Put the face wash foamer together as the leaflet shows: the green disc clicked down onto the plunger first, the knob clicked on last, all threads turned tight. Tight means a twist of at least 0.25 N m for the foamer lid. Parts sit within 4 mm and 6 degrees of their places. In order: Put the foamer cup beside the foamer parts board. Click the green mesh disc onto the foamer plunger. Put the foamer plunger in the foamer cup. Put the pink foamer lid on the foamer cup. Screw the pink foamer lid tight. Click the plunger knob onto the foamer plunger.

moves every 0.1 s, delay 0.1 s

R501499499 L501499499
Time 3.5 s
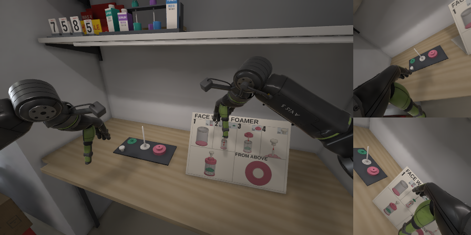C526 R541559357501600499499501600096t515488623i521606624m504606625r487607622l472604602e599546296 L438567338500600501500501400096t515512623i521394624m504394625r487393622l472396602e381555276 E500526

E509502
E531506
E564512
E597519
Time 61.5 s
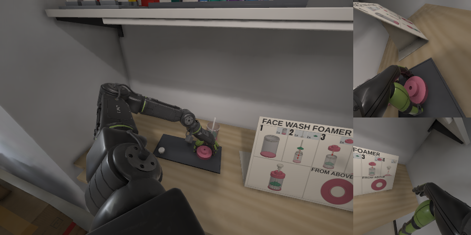C538 R636555254500600499588501547096t515488623i521606624m504606625r487607622l472604602e609541174 L537637358499600499401500512073t515499624i524411625m506411625r490460566l478461560e447556351 E562538

Lt500492501i500503501m500503500
Lt501477500i499510500m500508499r500500498l501500498
Lt502463496i499517499m500515497r500500497
L500494498t502462495i499519499m500517497r500500497l501500497
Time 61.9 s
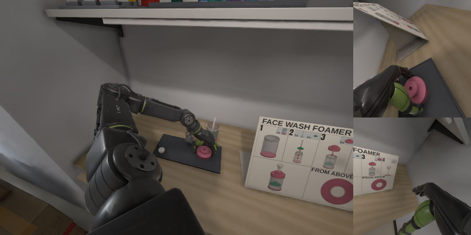C538 R636555254500600499588501547096t515488623i521606624m504606625r487607622l472604602e609541174 L537637358500600499401500512069t515497625i524413626m506412625r490460565l479461559e447556351 E562538

L500485499501498500500t502462494i498520498m499519496r500500497
L497480501501494500500r500500497l501500497
L491481503500488500500r500500497
L486483506500484500500r500500497l500500498
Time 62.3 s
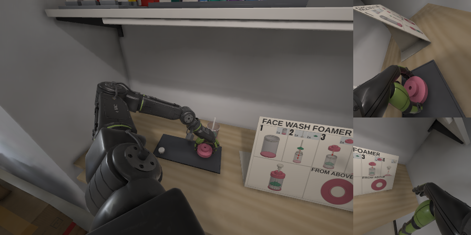C538 R636555253500600499588501547096t515488623i521606624m504606625r487607622l472604602e609541174 L536632359499600500400499506068t515496625i524413625m505412625r490460561l479461555e443553349 E562538

L483485508500483500500r500500497l500500498
L482488509500482500500e483488490
L481489510500482500500m501518497r500499498l500499498e483490489
L481489510500482500500
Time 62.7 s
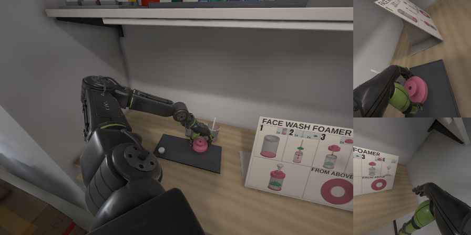C538 R636554254500600499588501547096t515488623i521606624m504606625r487607622l472604602e609541174 L529626363500600500402500479068t515496625i524413625m505413625r491460558l479461553e436547345 E562538

L481490510501482500500
L481491510501482500500r499499499l500499499
L481491510500482500500
L481490511500481500500
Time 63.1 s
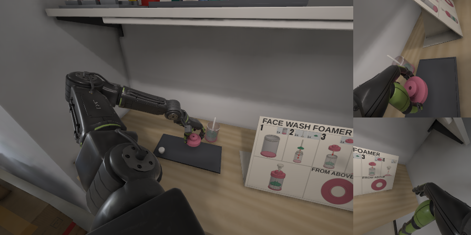C538 R636554254500600499588501547096t515488623i521606624m504606625r487607622l472604602e609541174 L521622368500600500411500454068t515496625i524413625m506412625r490459557l478459552e431542340 E562538

L481491511500482501500r500498499l500499499
L481491511500482501500
L481491511500482500500
L481490511501482500500
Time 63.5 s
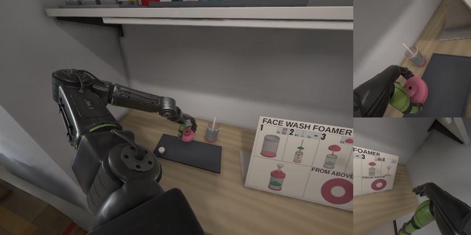C538 R636554254500600499588501547096t515488623i521606624m504606625r487607622l472604602e609541174 L513618374500600500428500431068t515496625i524413625m506412625r490457556l478458551e427540336 E562538

L482490511501482500500
L483490512500482500500e494502495
L483490513500482500500
L484488514500482500500
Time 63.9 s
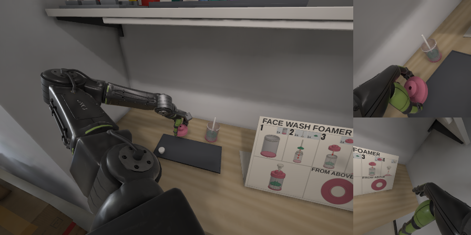C538 R636555254500600499588501547096t515488623i521606624m504606625r487607622l472604602e609541174 L505615379500600500449500414068t515496625i524413625m506412625r490457556l478458551e424540334 E562538

L485487514500482501500
L490486513500483501500
L496485513501483500500
L504485510501483500500
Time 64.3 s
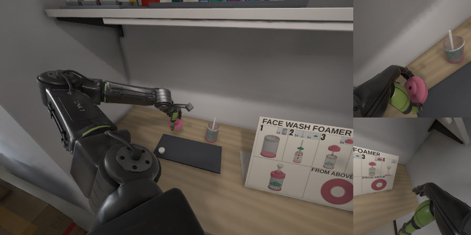C538 R636555254500600499588501547096t515488623i521606624m504606625r487607622l472604602e609541174 L500610386500600500474500403068t515496625i524413625m506412625r490457556l478458551e425540334 E562538

L513486506500483501500
L519487503500483501500
L522489499500483501500
L522491497501482500500
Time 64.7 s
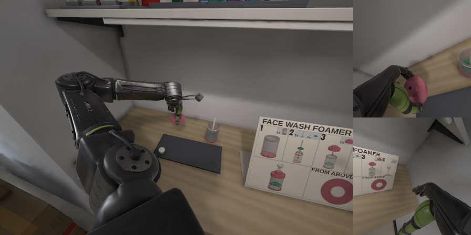C538 R636555254500600499588501547096t515488623i521606624m504606625r487607622l472604602e609541174 L506604389500600500500500400068t515496625i524413625m506412625r490457556l478458551e434546343 E562538

L522492495501482500500
L522493494500482501500
L522494494500482501500
L523495494501482500500
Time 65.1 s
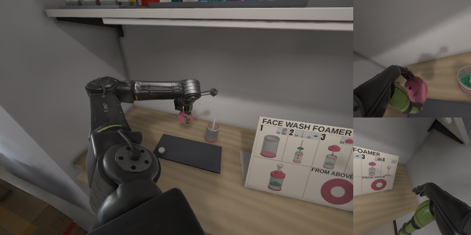C538 R636555253500600499588501547096t515488623i521606624m504606625r487607622l472604602e609541174 L515602387499600500527500404068t515496625i524413625m506412625r490457556l478458551e448554351 E562538

L523495494501482500500
L521496493500484501500
L518496493500487501500e531503508
Re500499501 L515497494500488500500e525489506
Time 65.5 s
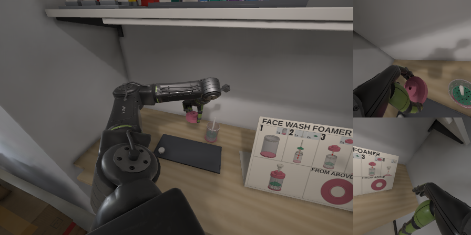C538 R636555253500600499588501547096t515488623i521606624m504606625r487607622l472604602e609541173 L525600385499600500551500414068t515496625i524413625m506412625r490457556l478458551e463559356 E562538

Re500500501 L515496494500487500500e526480505
Re500501500 L518496493500485500500e532475504
L521495493501483500500e535475502
L522495493501482500500e537478500
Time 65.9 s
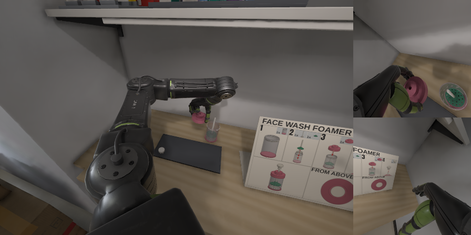C538 R636554253500600499588501547096t515488623i521606624m504606625r487607622l472604602e609541173 L533599383499600500568501427068t515496625i524413625m506412625r490457556l478458551e476549358 E562538

L522495492500482500500e538482498
L521496492500483500500e535484496
L517496493500486500500e530487495
L513496494500489500500e522490495
